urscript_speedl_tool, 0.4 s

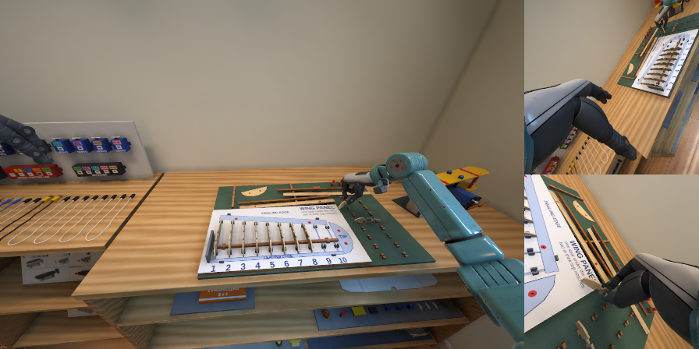R 311 411 493, -1 100 3, -49 -3 87, 0, tips 15 39 124, 17 53 125, 6 43 66. L -368 119 193, 0 100 0, -37 0 -93, 96, tips 15 12 123, 21 -106 124, 4 -106 125. Base. Head -19 32. Camera 488, 0 52 85, 100 0 0

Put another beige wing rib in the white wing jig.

speedl(in_tool([0.156, -0.032, -0.008, -0.05, 0.03, -0.94]), a=5) # right
rq_move(255) # right
set_thumb([0.000, 0.000, 0.000]) # right
set_index([0.000, 0.000, 0.000]) # right
set_middle([0.000, 0.000, -0.006]) # right
speedl(in_tool([0.000, 0.000, 0.000, 0.00, 0.00, 0.00]), a=5) # left
rq_move(0) # left
set_thumb([0.000, 0.000, 0.000]) # left
set_index([0.000, 0.000, 0.000]) # left
set_middle([0.000, 0.000, 0.000]) # left
set_base([0.000, 0.000, 0.000])
set_head([0.00, 0.00])
